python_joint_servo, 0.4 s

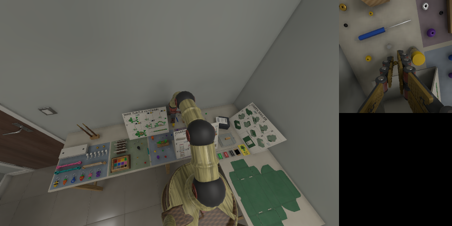R joints 9 53 36 57 0 34 -79, 699 -103 57, 0 0 -100, -94 33 0, 8. Torso joints 427. Base. Camera 54 165 1111, 57 -20 -79, -33 -94 0
arm.servo_j([0.152, 0.917, 0.633, 0.991, -0.005, 0.594, -1.380])
arm.gripper.move(0.008)
torso.move(0.427)
base.move(0.000, 0.000, 0.000)

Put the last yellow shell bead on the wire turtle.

arm.servo_j([0.130, 0.701, 0.704, 1.179, -0.004, 0.557, -0.855])
arm.gripper.move(0.007)
